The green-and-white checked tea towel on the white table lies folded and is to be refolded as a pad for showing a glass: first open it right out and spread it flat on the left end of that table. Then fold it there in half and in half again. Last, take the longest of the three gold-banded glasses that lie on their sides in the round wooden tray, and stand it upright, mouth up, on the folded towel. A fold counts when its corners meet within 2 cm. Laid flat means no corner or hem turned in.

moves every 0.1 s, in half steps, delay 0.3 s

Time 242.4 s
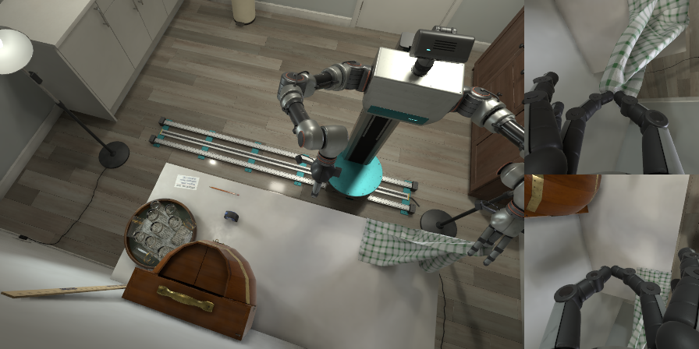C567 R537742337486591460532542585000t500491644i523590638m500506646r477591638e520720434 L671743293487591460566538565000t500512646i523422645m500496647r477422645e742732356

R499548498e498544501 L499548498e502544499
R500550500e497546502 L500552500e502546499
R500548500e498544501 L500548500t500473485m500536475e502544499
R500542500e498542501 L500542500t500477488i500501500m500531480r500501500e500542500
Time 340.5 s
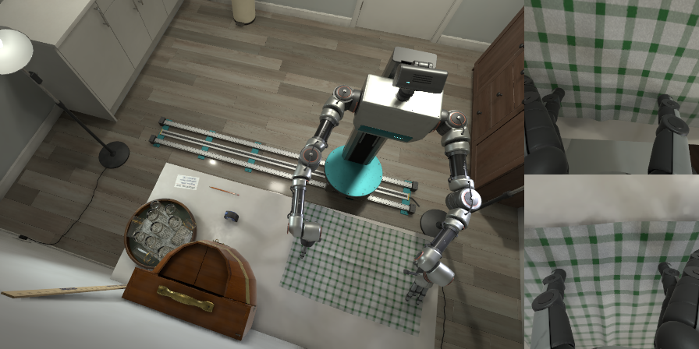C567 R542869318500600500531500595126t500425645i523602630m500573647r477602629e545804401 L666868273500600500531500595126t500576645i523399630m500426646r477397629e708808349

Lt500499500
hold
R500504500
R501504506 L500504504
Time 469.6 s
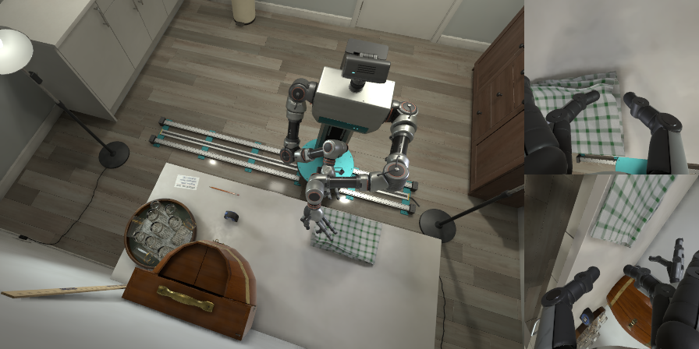C567 R564848375482560422537431438032t500474645i523603629m500524646r477601631e530879447 L549845328504586450416531545033t500526645i523398629m500476646r477397629e631789371

hold
R489500502500502500500e488498500 L515488493501500502500
R477498505500506500500 L534476486504500502500
R466498509500508500500e490506511 L554462477507500503500e554474486
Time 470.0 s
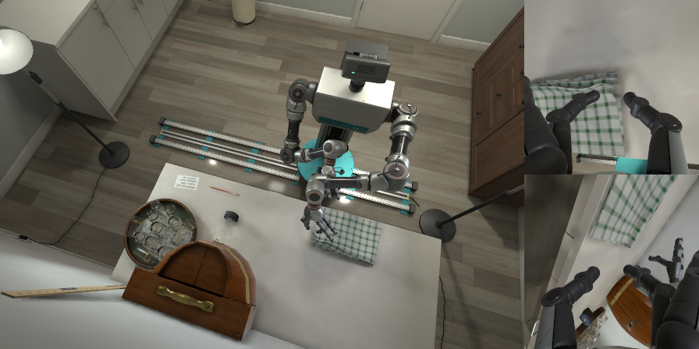C567 R564848375482560422537431438032t500474645i523603629m500524646r477601631e530879447 L549846328504586450416531546033t500526645i523398629m500476646r477397629e631789371

R455500511500510500500e501514521 L568452470509498504500e567470487
R451500511500512500500e507516524 L574448471511498503500e573472489
R450498510500514500500e510512520 L576450475511500503500e572476491
R456496505500512500500e511508514 L579454484511500503500e577478493
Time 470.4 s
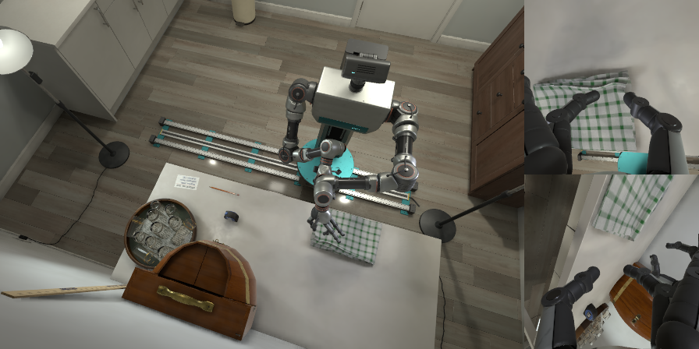C567 R558848377478560423534431436032t500474645i523603629m500524646r477601631e528879448 L558839325503588453416527546033t500526645i523398629m500476646r477397629e638786369

R464494503501510502500e509504506 L582456500512498504500e581480498
R472496501501508502500e507502503 L583464517512498504500e584484500
R480494498500506500500e507502500 L583468529512498504500e586486504
R483494499500506500500e506500499 L582474535512498504500e585488509
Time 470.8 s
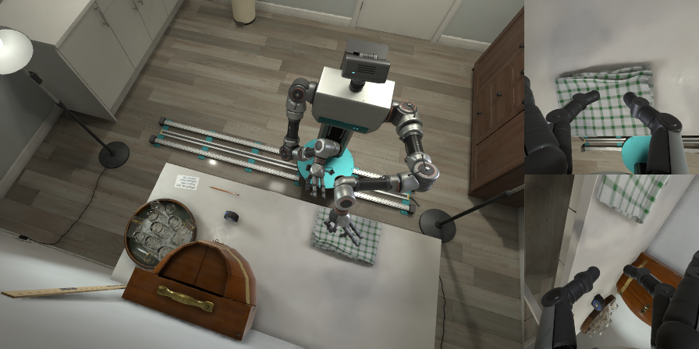C567 R547847378471560426528431433032t500474645i523603629m500524646r477601631e530882453 L577828321500592461414520548033t500526645i523398629m500476646r477397629e660780367

R485494498e506500499 L583474536513498502500
R484494496498504501500e505500497 L582474539513498502500
R484494496498506501500e504500495 L582474539514498503500
R484492496500506500500e506498494 L581474537514498503500
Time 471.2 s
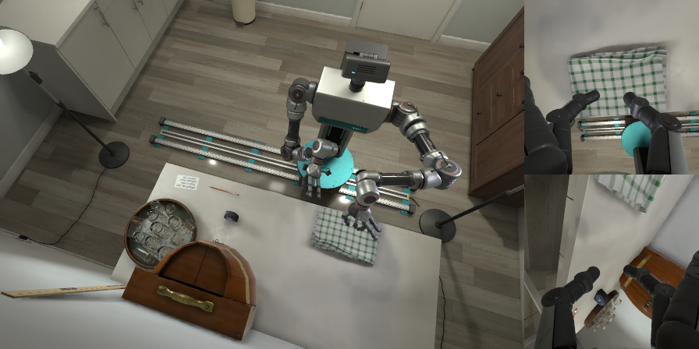C567 R543846378469561427525431432032t500474645i523603629m500524646r477601631e531882453 L593822328497595468413514548033t500526645i523398629m500476646r477397629e675778368

R484492496500504500500e507496496 L583474536514498503500
R484494496500504500500e505498497 L584474538514498503500
R484494496500506500500e506498494 L578474537512498504500
R488494496e510498497 L564480529510500501500
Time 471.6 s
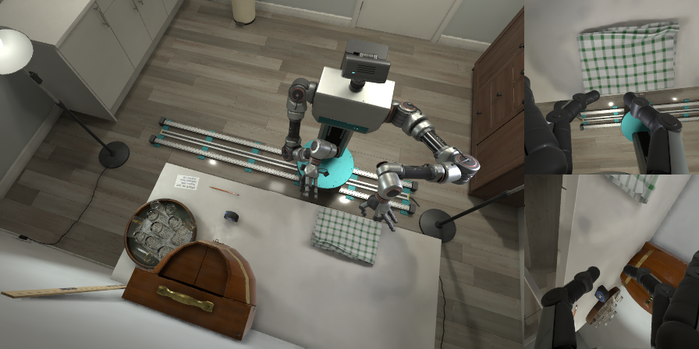C567 R539845377466560428523431432032t500474645i523603629m500524646r477601631e532882452 L614815337494597477412506548033t500526645i523398629m500476646r477397629e698776375

R491496496e513500499 L546486521507500500500
R495500499500502500500e510502501 L523494512
R498500501
L499500498502500499500
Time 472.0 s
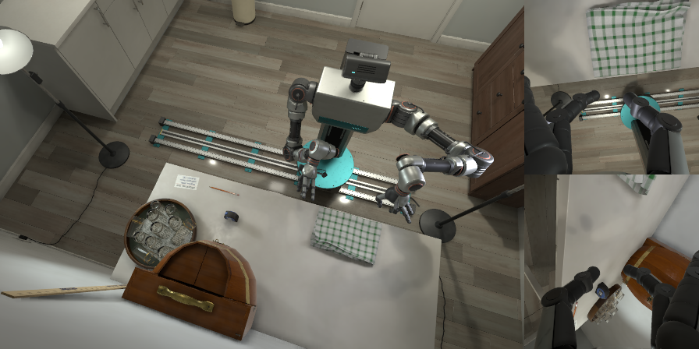C567 R536843376464560429521431431032t500474645i523603629m500524646r477601631e534881451 L627811344492598483412501548033t500526645i523398629m500476646r477397629e709777380

hold
hold
R500500500 Lt500507503i500503503m500493503
Lt500521505i500512510m500477505
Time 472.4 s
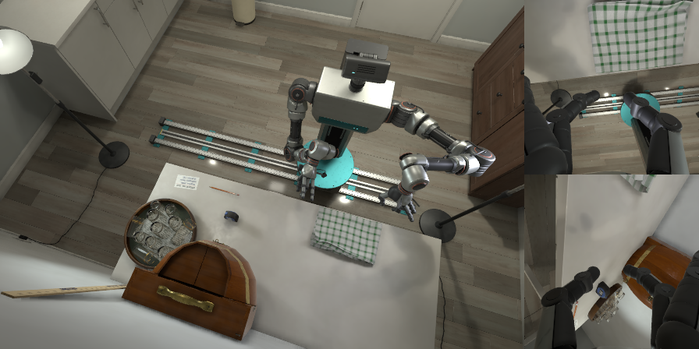C567 R536843376464560429520431431032t500474645i523603629m500524646r477601631e535882451 L629811345492598485412500548033t500526645i523398629m500476646r477397629e711777382

Lt500540503i500522515m500465503
Lt500541499i500523514m500458498
Lt500534495i500517509
Lt500519495i500510504m500482496
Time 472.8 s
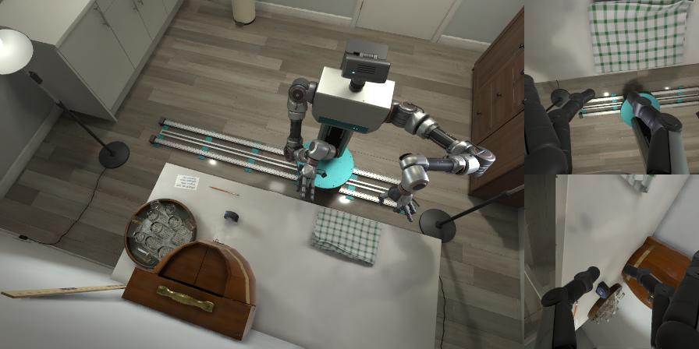C567 R536843376464560429520431431032t500474645i523603629m500524646r477601631e535882451 L629811345492598485412500548068t500542650i523407637m500457651r477397629e711777382

Lt500510497
hold
hold
B500497500
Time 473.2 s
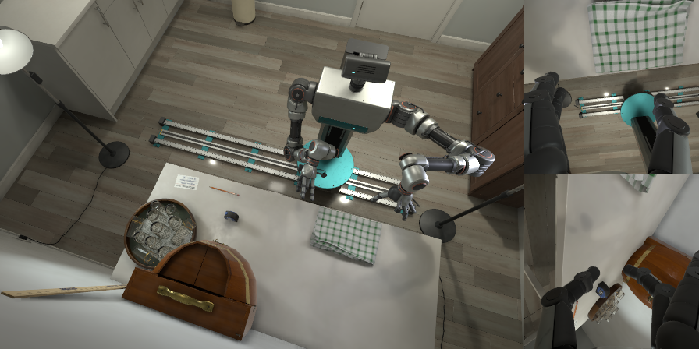C567 R536843376464560429520431431032t500474645i523603629m500524646r477601631e535882451 L629811345492598485412500548126t500573646i523425646m500427647r477397629e711777382

B500490500
B500483500
R496500500500500500500 B500475500
B501469499
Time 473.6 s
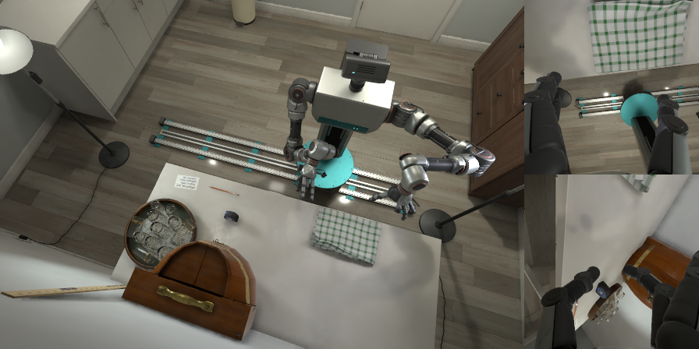C567 R535843377464560429521431431032t500474645i523603629m500524646r477601631e533882452 L628811345491598485412500548126t500576645i523426646m500426647r477397629e709777382

B501462499
B500457500
B500451500
B501446499
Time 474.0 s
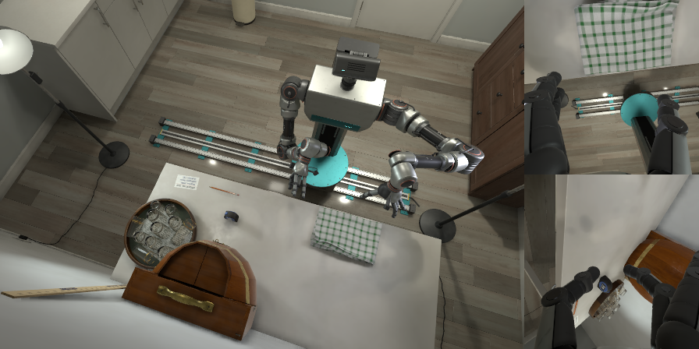C567 R522843380463560429521431431032t500474645i523603629m500524646r477601631e521882456 L614811349492598485412500548126t500576645i523426646m500426647r477397629e697777386

B501442499
R497502499 B501439500
B501435500
B501432499
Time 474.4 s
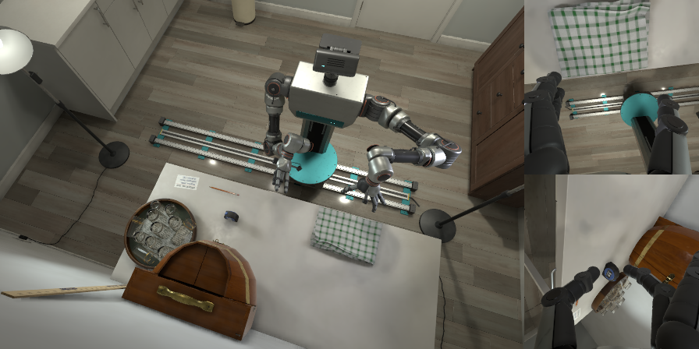C567 R499843388463560429520431431032t500474645i523603629m500524646r477601631e498882463 L592811356492598485412500548126t500576645i523426646m500426647r477397629e674777393

B501430499
B501430499
B501429500
B501429500
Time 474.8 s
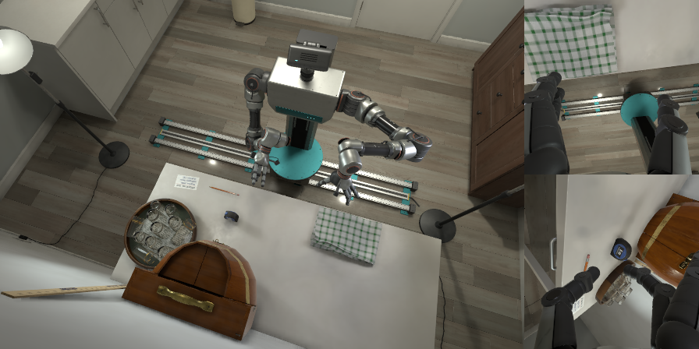C567 R470843397463560429520431431032t500474645i523603629m500524646r477601631e470882472 L563811365492598485412500548126t500576645i523426646m500426647r477397629e646777402

B501430499
B501433499
B501435499
B501438500
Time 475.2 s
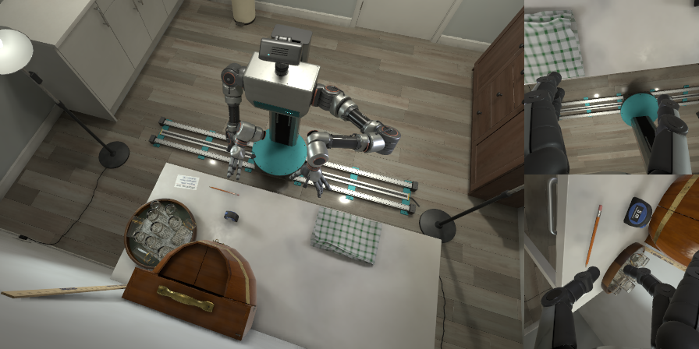C567 R440843407463560429520431431032t500474645i523603629m500524646r477601631e440882482 L533811375492598485412500548126t500576645i523426646m500426647r477397629e616777411

B502441500
B501446500
B500451499
B501456499
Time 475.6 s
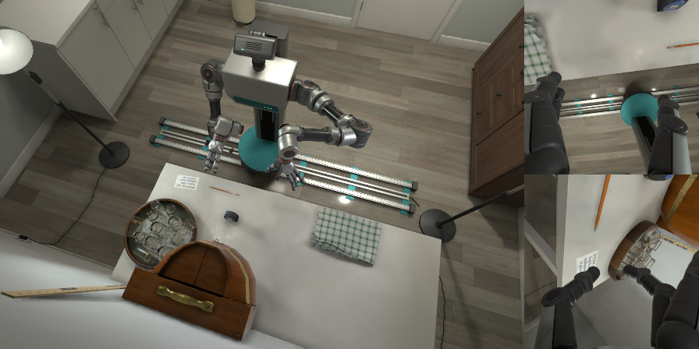C567 R417843414463560429520431431032t500474645i523603629m500524646r477601631e419882488 L509811382492598485412500548126t500576645i523426646m500426647r477397629e595777417

B501462500
B501468500
B501475500
B500482500
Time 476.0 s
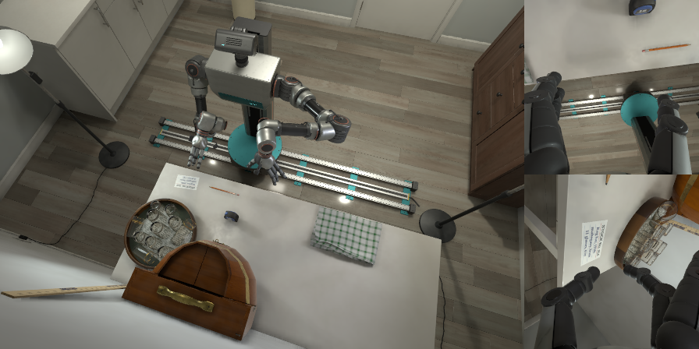C567 R394843421463560429520431431032t500474645i523603629m500524646r477601631e394882496 L487811389492598485413500548126t500576645i523426646m500426647r477397629e570777425

B500489500
B500496499
B500500495
B500500487
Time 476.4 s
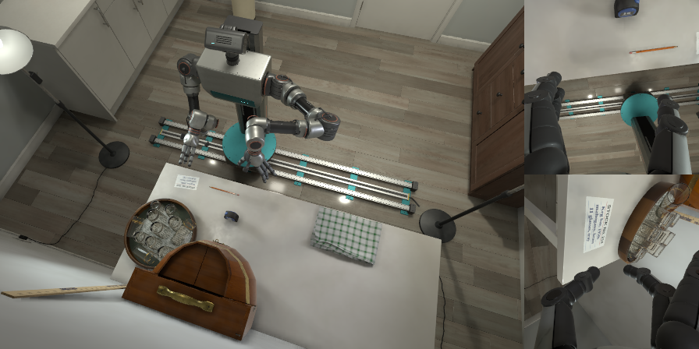C567 R386843424463560429520431431032t500474645i523603629m500524646r477601631e387882499 L479811392492598485413500548126t500576645i523426646m500426647r477397629e562777427

B500500477
B500500468
B500499459
B500499451
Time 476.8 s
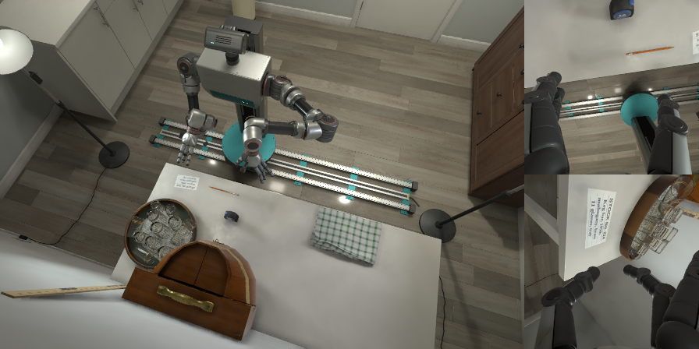C567 R383843426461560430518431430032t500474645i523603629m500524646r477601631e385882500 L475811391491598485414500551126t500576645i523426646m500426647r477397629e560777426

B500500444
B500500437
B500500432
B500500428
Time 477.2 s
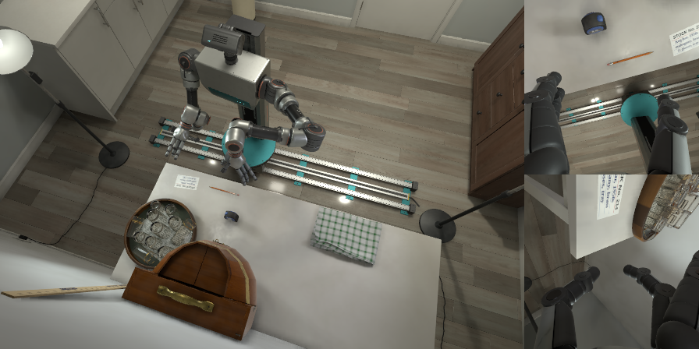C567 R366843439451560437507431428032t500474645i523603629m500524646r477601631e379882513 L451811390489598487423500564126t500576645i523426646m500426647r477397629e539777410

B500500424
B500500421
B500500420
B500500420
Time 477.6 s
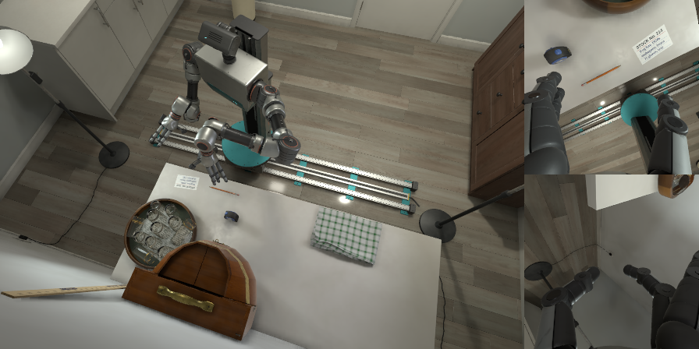C567 R348843458440560448493431428032t500474645i523603629m500524646r477601631e376882526 L422811394487599489436500577126t500576645i523426646m500426647r477397629e517777399

B500500422
B500500424
B500500427
B500500431
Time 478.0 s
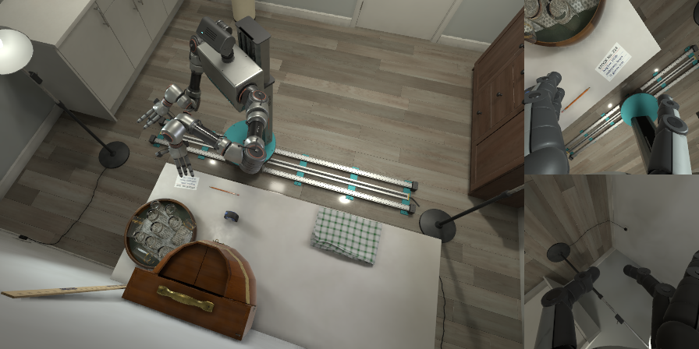C567 R331843488429560464476431432032t500474645i523603629m500524646r477601631e374882546 L387811408485599493457500590126t500576645i523426646m500426647r477397629e480777389

B500500436
B500500443
B500500450
B500500458
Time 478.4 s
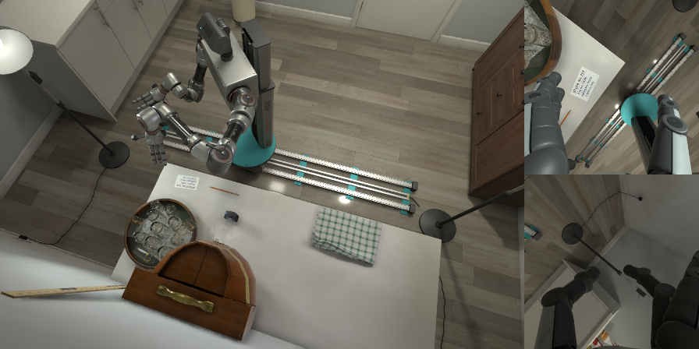C567 R321843520422560482460431440032t500474645i523603629m500524646r477601631e379882569 L357811429483599497480500598126t500576645i523426646m500426647r477397629e438777389

B500500467
B500500476
B500500485
hold
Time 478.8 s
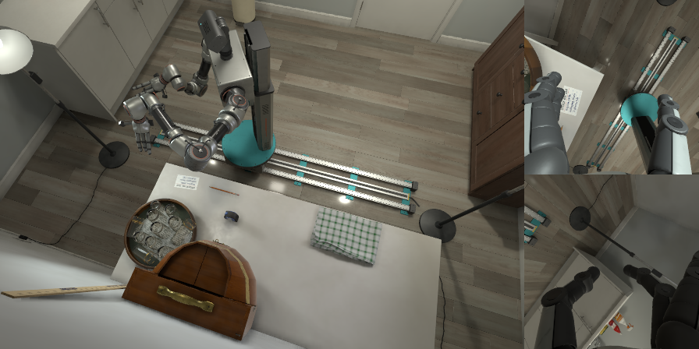C567 R320843538421560493452431446032t500474645i523603629m500524646r477601631e383882579 L342811443483599499494500600126t500576645i523426646m500426647r477397629e418777393

hold
hold
hold
hold
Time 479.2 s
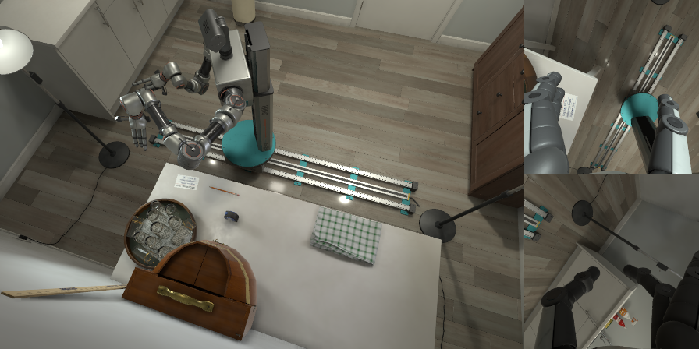C567 R320843542420560495451431447032t500474645i523603629m500524646r477601631e384882581 L340811446483598499496500600126t500576645i523426646m500426647r477397629e413777394

L509500480503494501500t500497500i500503500m500503500
L521500457503488501500t500491500i500509500m500508500
L534500433505480501500t500488500i500512500m500511500
L542500416507474500500t500490499i500511500m500510499
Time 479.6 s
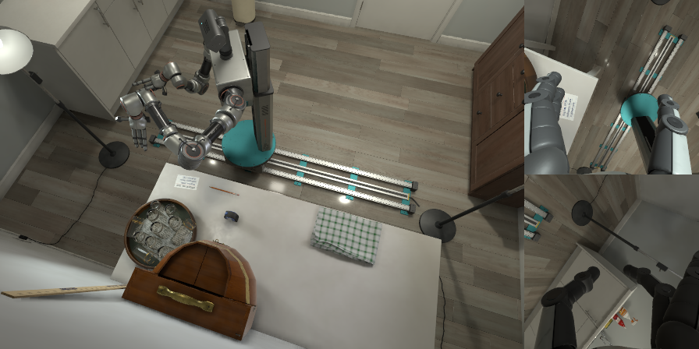C567 R319843542420560495451431447032t500474645i523603629m500524646r477601631e384882581 L341811445482598500494499600126t500575645i523426647m500427647r477397629e415777393

L544502407507474500500t500491499i500511500m500510499
L546502406507474500500t500493499i500511499m500510499
L544502407507472500500t500494500i500511500m500511500
L544500407507472500500t500494500i500512500m500512500
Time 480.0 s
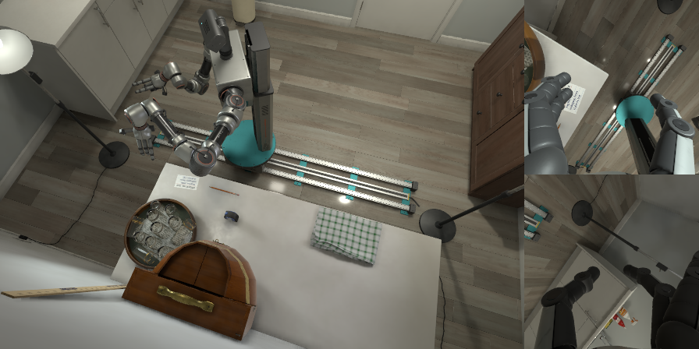C567 R320843542420560495451431447032t500474645i523603629m500524646r477601631e384882581 L349811427481598501477494597105t500563645i523440647m500440647r477397629e430782386

L545500409507472500500t500493500i500513500m500513500
L545502409507472500500t500492500i500511500m500511500
L544502407507472500500t500491500i500505500m500505500
L544500407507474500500t500491500i500503500m500504500
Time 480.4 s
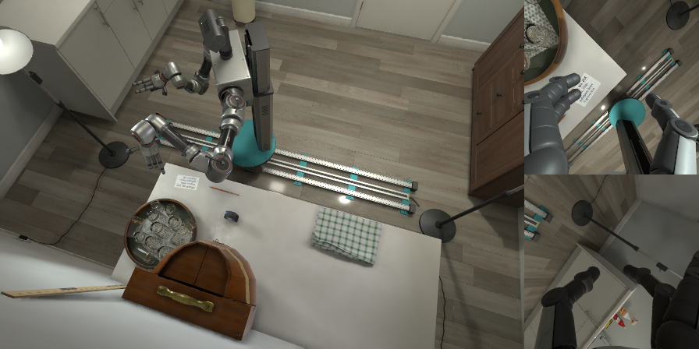C567 R320843542420560495451431447032t500474645i523603629m500524646r477601631e384882581 L358811410480598503460489591088t500557645i523452647m500451647r477397629e443787383

L545500409507474500500t500490500
L545500409505472501500t500501500m500501500
L544502407505472501500t500495500i500507500m500507500r500501501
L542504407507474500500t500500499i500501500m500501500r500500499
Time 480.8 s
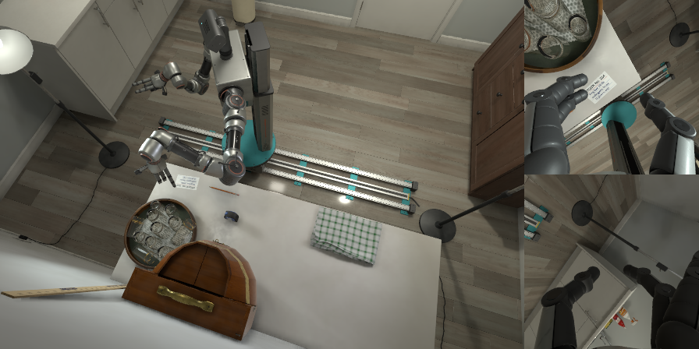C567 R320843542420560495451431447032t500474645i523603629m500524646r477601631e384882581 L369811389479598506442483580072t500549645i523460647m500459646r477397629e456792381

L534512407505478501500t500496499
L527524406503484501500t500496500r500499499
L517534408502492499500t500495500i500503500m500503500r500498498
L508542409t500487499i500510499m500510499r500501500
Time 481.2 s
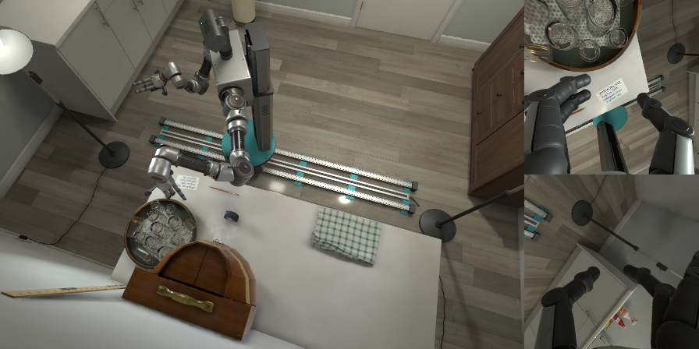C567 R320843542420560495451431447032t500474645i523603629m500524646r477601631e384882581 L379813366476597507426477564065t500545645i523463647m500463646r477400631e466796382

L503548409t500498500i500499500m500499500r500496497
L503548409r500497498
L503548412r500497498
L502546415r500497497e468492501
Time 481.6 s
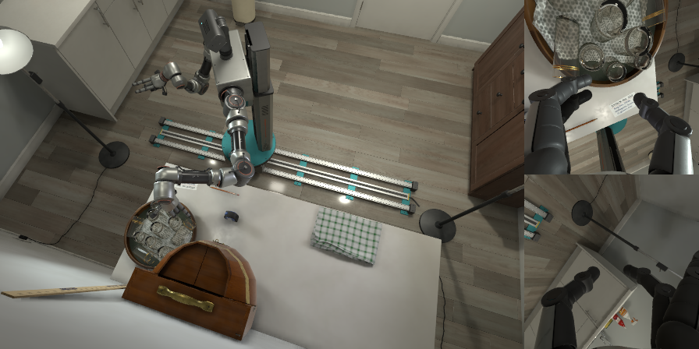C567 R320843542420560495451431447032t500474645i523603629m500524646r477601631e384882581 L382821346476597508424476561052t500537645i523468646m500467646r477402634e465797381

L501538429496500500500e468490501
L499526449r500497498e475494501
L499512475r500496496e487500501
L499504494r500497497e498498501
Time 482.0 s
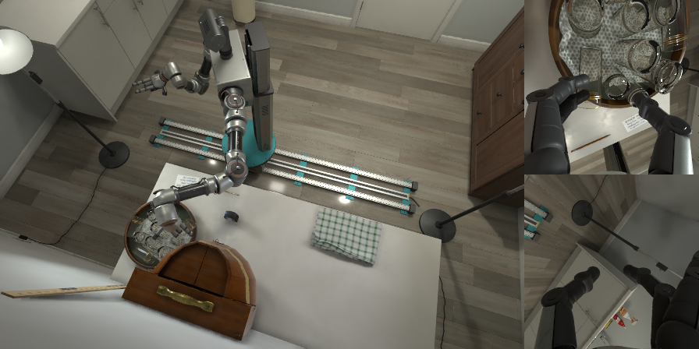C567 R320843542420560495451431447032t500474645i523603629m500524646r477601631e384881581 L384830330476597508424476561061t500540645i523462646m500462646r477400631e460796381

Lr500499499
hold
L497502499
L499512498
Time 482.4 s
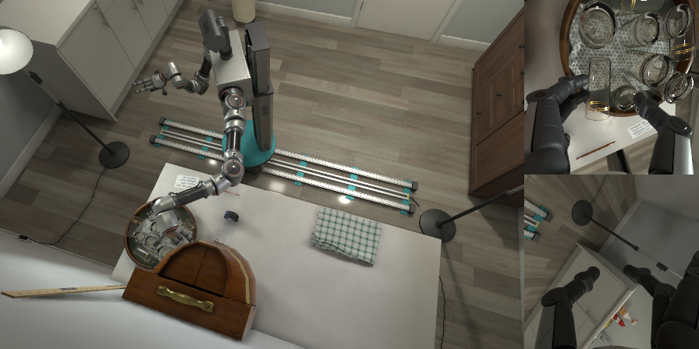C567 R320843542420560495451431447032t500474645i523603629m500524646r477601631e384882581 L384833325476597506424477561061t500540645i523462646m500461646r477397629e456795381

L499526498500498500500
L501542497
L500552496
L501556497
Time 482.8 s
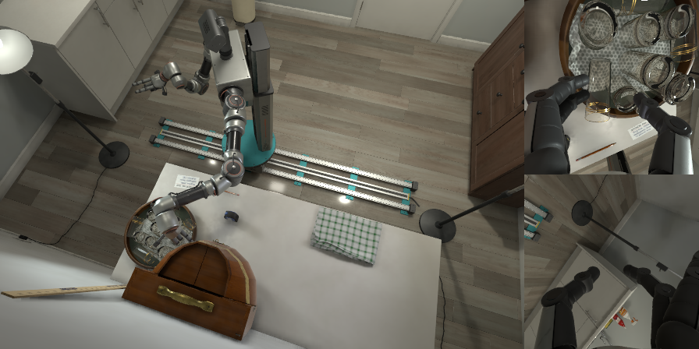C567 R320843542420560495451431447032t500474645i523603629m500524646r477601631e384882581 L384836324476597506424477560061t500540645i523462646m500461646r477397629e457796381

L501558497
L502558499
L502556499
L500548500
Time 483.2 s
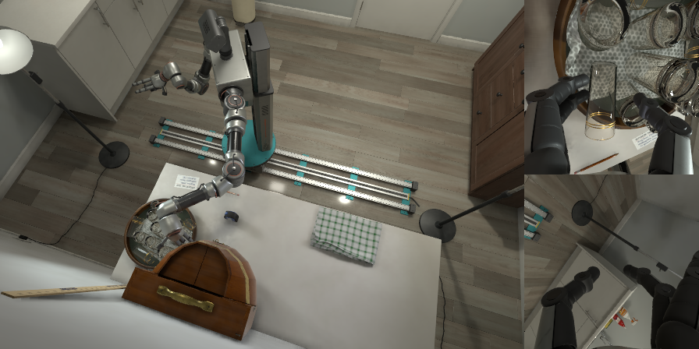C567 R320843542420560495451431447032t500474645i523603629m500524646r477601631e384882581 L384848324476597506424477560061t500540645i523462646m500461646r477397629e458798381

L500538500
L500530500
L500522500
L500512500
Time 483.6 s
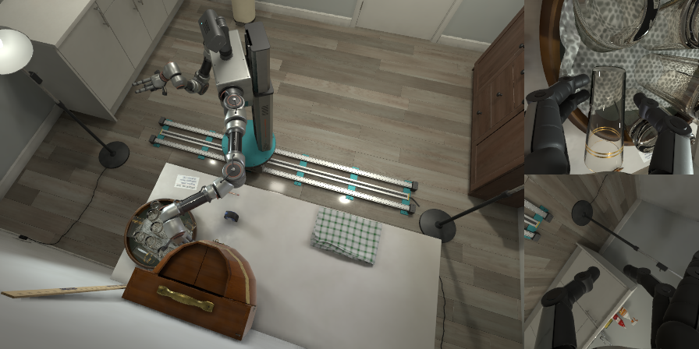C567 R320843542420560495451431447032t500474645i523603629m500524646r477601631e384882581 L384858324476597506424477560061t500540645i523462646m500461646r477397629e458800381

hold
hold
hold
hold
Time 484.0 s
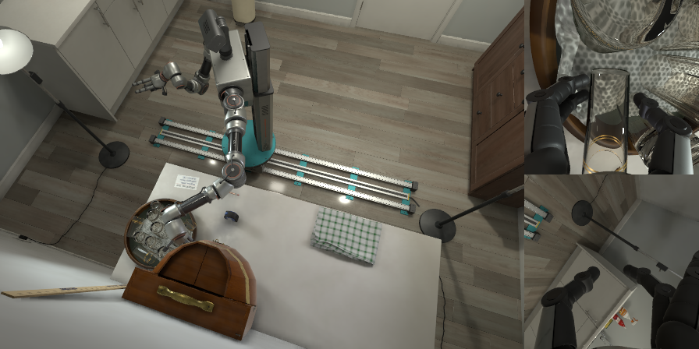C567 R320843542420560495451431447032t500474645i523603629m500524646r477601631e384882581 L384862324476597506423477560061t500540645i523462646m500461646r477397629e458801381

hold
hold
L499498503
hold
L500500500
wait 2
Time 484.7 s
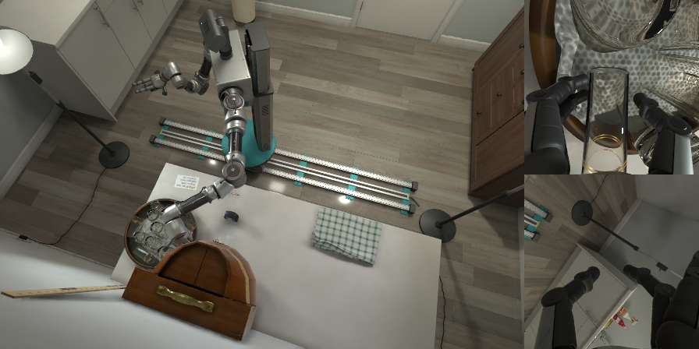C567 R320843542420560495451431447032t500474645i523603629m500524646r477601631e384882581 L384861324476597506424477560061t500540645i523462646m500461646r477397629e459801381

Lt500495500i500505500m500505500
hold
Lt500495500i500505500m500505500
Lt500495500i500505500m500505500
Lt500495500i500505500m500505500
Lt500495500i500505500m500505500
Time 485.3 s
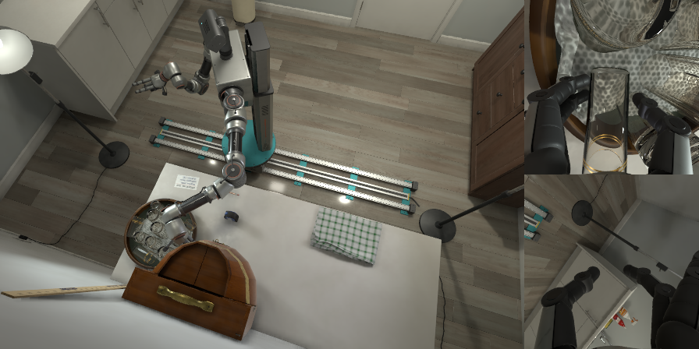C567 R320843542420560495451431447032t500474645i523603629m500524646r477601631e384882581 L384861324476597506423477560055t500537645i523465647m500465646r477397629e459801381

Lt500499500i500501500m500501500
Lt500488497i500509498m500509498r500503503
Lt500477494i500517496m500517496r500506505
Lt500470490i500523494m500523494
Lm500523494r500506505
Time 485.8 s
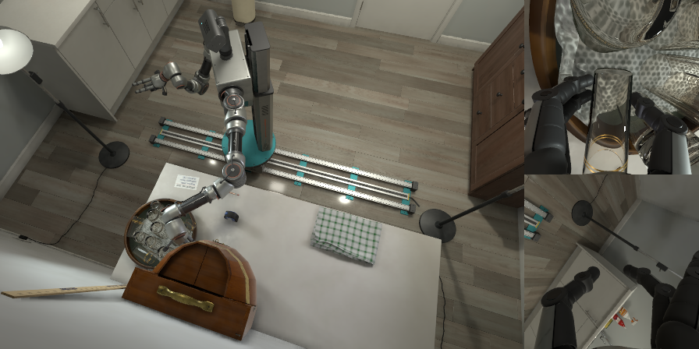C567 R320843542420560495451431447032t500474645i523603629m500524646r477601631e384882581 L384861324476597506423477560049t500534645i523468647m500467647r477398629e459801381

Lt500472490i500523494r500506505
Lm500524494r500507505
Lr500507505
hold
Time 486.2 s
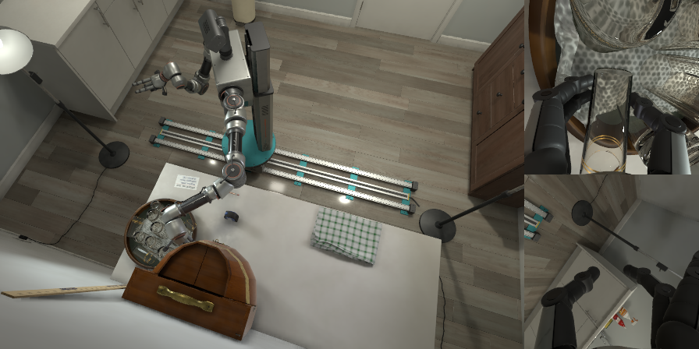C567 R320843542420560495451431447032t500474645i523603629m500524646r477601631e384882581 L384861324476597506423477560045t500531645i523469646m500468646r477403634e459801381

L499496498498500501500r500505503
L497492495492500507500
L495486489487500513500
L495482484483500518500r500504502
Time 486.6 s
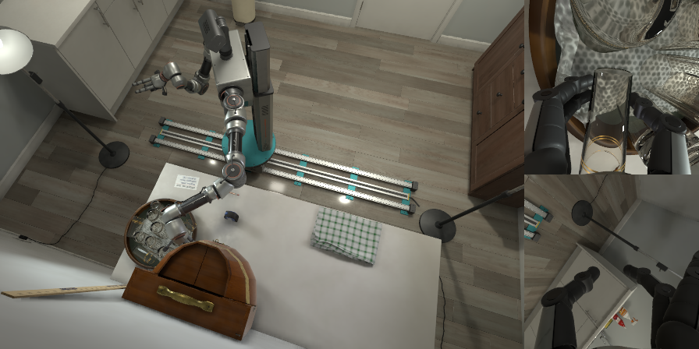C567 R320843542420560495451431447032t500474645i523603629m500524646r477601631e384882581 L384861324476597506423477560045t500531644i523469646m500468647r477410639e459801381

L493480485479500520500
L494478487479500522500r500504502
L498476489479500522500r500505502
L500476493477500521500
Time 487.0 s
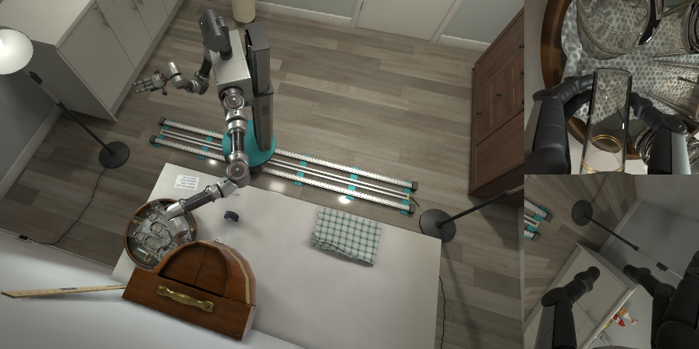C567 R320843542420560495451431447032t500474645i523603629m500524646r477601631e384882581 L383858321466594495426476563045t500531644i523469646m500468647r477414642e467801382

L500476496476500522500
L501478497477500523500r500506503
L502480499479500522500e549512515
L504480500477502521500e545516517
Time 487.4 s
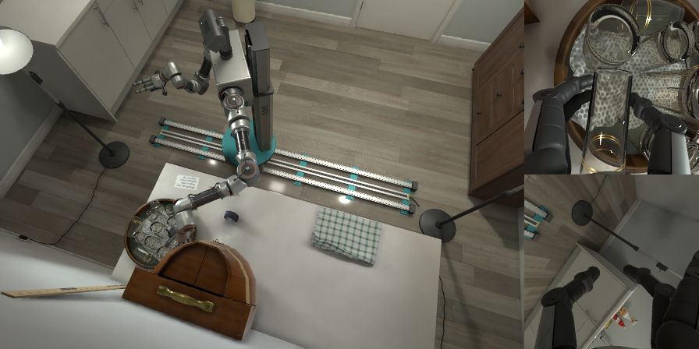C567 R320843542420560495451431447032t500474645i523603629m500524646r477601631e384882581 L382853319452585480429476566045t500531644i523469646m500468647r477416642e479802384

L504480500477502521500
L507480503477500521500
L508486502477500521500
L504490500477500521500
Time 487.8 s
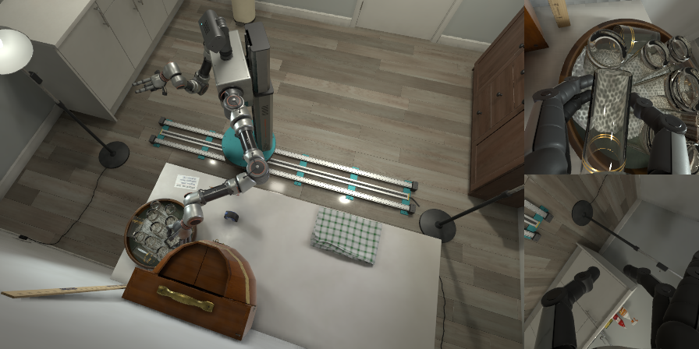C567 R320843542420560495451431447032t500474645i523603629m500524646r477601631e384881581 L382848318439572466433477571045t500531644i523469646m500468647r477421645e489804387

L503492501477500521500
L503494501477502521500
L503494501479504522500
L505492501482506525500
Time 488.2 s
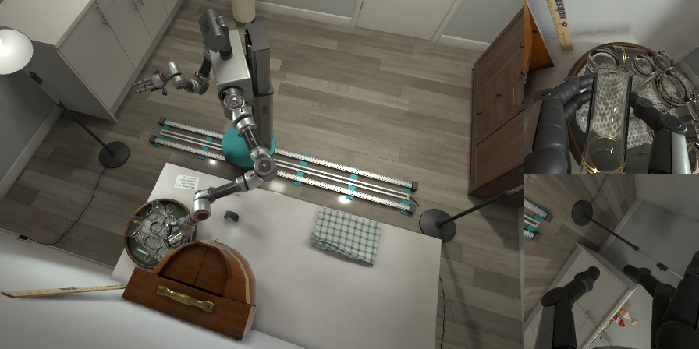C567 R320843542420560495451431447032t500474645i523603629m500524646r477601631e384882581 L382845318430555455436479574045t500531644i523469646m500468647r477421645e496807391

L505492501483510527500
L505492501485510525500
L504492500485510525500
L504490500485510525500
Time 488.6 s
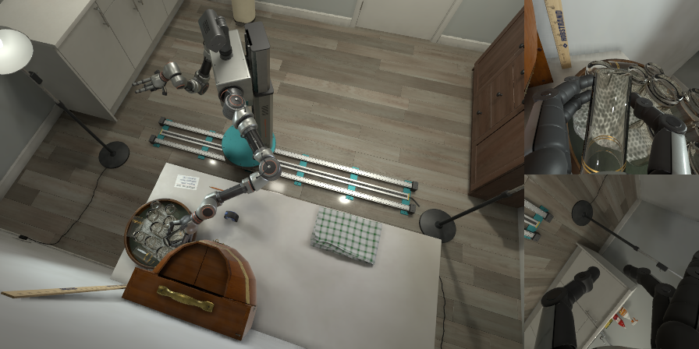C567 R320843542420560495451431447032t500474645i523603629m500524646r477601631e384882581 L383842319420534451442479579045t500531644i523469647m500468647r477421645e501820395

L504486502485512525500
L505480504487514524500
L505478504487516522500
L505478504487518522500
